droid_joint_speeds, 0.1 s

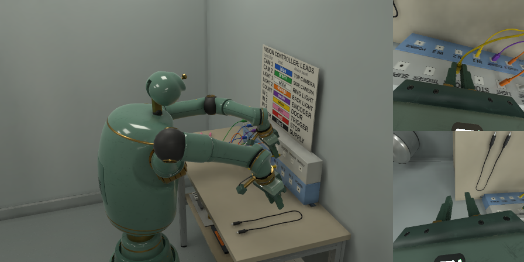R joints 32 132 -29 127 135 -47 10, 409 -429 1017, 41 10 -91, -24 97 0, 31. L joints 104 6 -87 77 100 -104 103, 619 -13 958, 41 0 -91, 0 100 0, 11. Torso joints 237. Base. Camera -135 -1414 1766, 25 88 -40, 96 -28 -3

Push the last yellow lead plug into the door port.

[0.00, 0.00, 0.00, 0.00, 0.00, 0.00, 0.00, 0.72, -0.02, -0.02, 0.02, -0.12, -0.03, 0.03, -0.11, 1.00, 0.000, 0.000, 0.000, 0.00]
